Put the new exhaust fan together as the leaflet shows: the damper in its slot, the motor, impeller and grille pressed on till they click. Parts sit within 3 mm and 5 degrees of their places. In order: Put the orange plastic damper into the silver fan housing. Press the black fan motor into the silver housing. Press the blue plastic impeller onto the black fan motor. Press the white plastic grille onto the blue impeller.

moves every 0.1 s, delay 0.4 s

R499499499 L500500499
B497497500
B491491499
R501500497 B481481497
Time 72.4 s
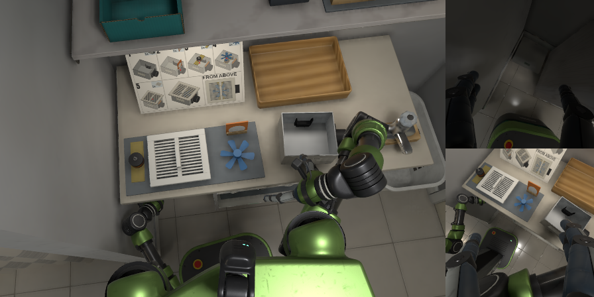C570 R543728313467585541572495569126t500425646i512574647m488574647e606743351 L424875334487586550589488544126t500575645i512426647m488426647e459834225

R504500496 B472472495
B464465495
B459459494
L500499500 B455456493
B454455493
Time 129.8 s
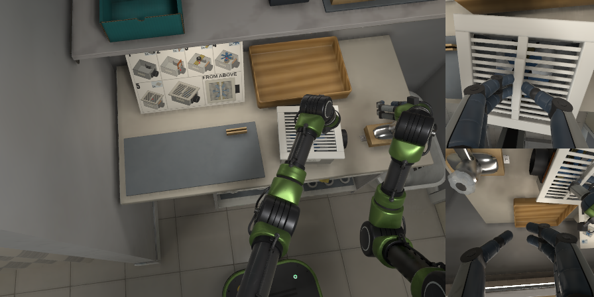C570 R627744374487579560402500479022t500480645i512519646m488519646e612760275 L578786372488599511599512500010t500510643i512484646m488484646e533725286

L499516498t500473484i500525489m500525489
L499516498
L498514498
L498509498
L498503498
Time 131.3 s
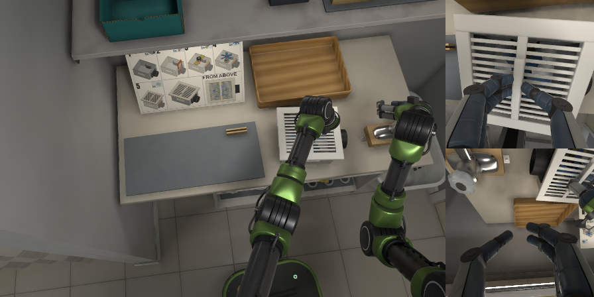C570 R627744374487579560402500479022t500480645i512519646m488519646e613760275 L578788372488599511599512500010t500510643i512483646m488483646e533725286

L500470494502500499500t500502500i500498500m500498500
L495463488508501498500t500503499i500497499m500497499
L486466482514501498500t500511501i500492500m500492500
L479472477519501497500t500520502i500484500m500484500
L474477475521501497500t500527502i500478500m500478500
L471482474523502496500t500527501i500477500m500477500
L471484475524502496500i500485500m500485500
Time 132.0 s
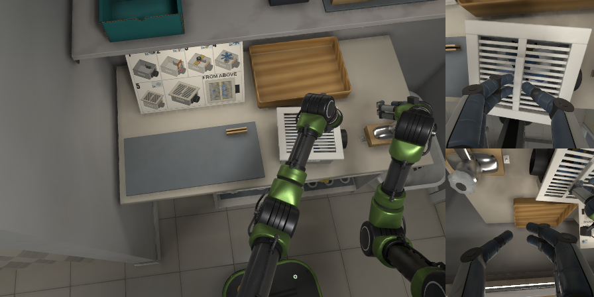C570 R627744374487579560402500479022t500480645i512519646m488519646e613760274 L578779371489598516599511500016t500513643i512480646m488480646e531733280

L471485475524502496500t500510500
L472485476523501497500
L475487479520501497500
L480490483516501498500
L487493489511501498500
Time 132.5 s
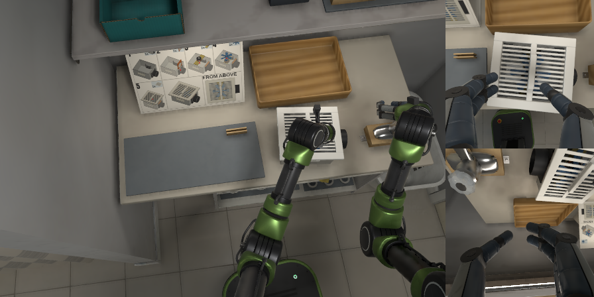C570 R627744374487579560402500479022t500480645i512519646m488519646e613760275 L568769362496589546600504500076t500546646i512453647m488453647e521753260

L493497494
hold
hold
hold
L499499498
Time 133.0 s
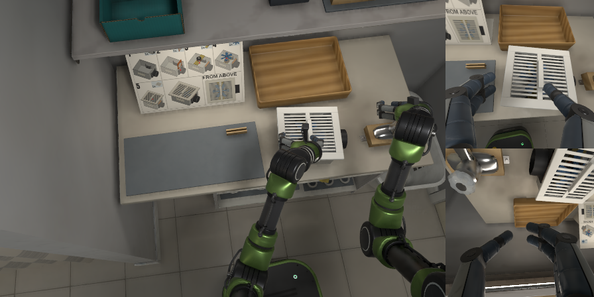C570 R627744373487579560402500479022t500480645i512519646m488519646e613760275 L560764356501575566600500499079t500549646i512452647m488452647e514761246

hold
hold
L499499499
hold
hold
hold
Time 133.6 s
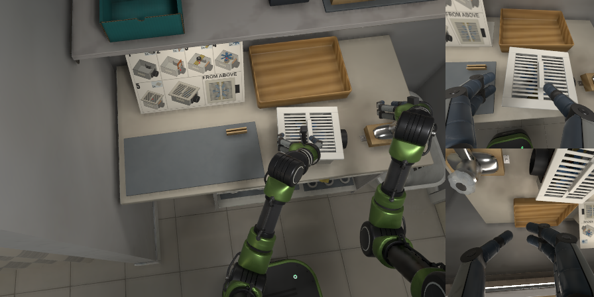C570 R627744374487579560402500479022t500480645i512519646m488519646e613760275 L559764355501574567600500499079t500549646i512452647m488452647e514761246

hold
hold
hold
hold
hold
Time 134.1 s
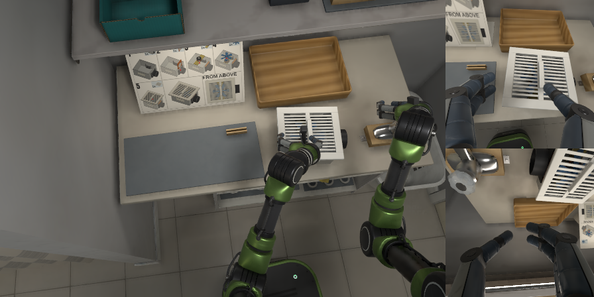C570 R627744374487579560402500479022t500480645i512519646m488519646e613760275 L559764356501574567600500499079t500549646i512452647m488452647e514761246

hold
hold
hold
hold
hold
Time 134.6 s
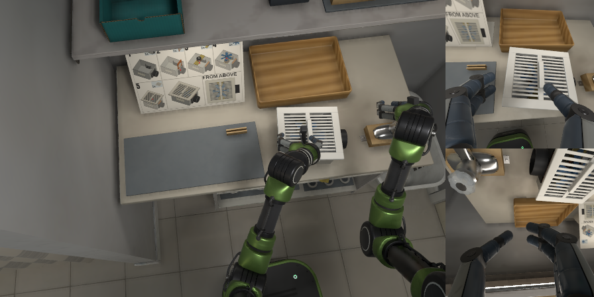C570 R627744374487579560402500479022t500480645i512519646m488519646e613760275 L559764356501574567600500499079t500549646i512452647m488452647e514761246

done
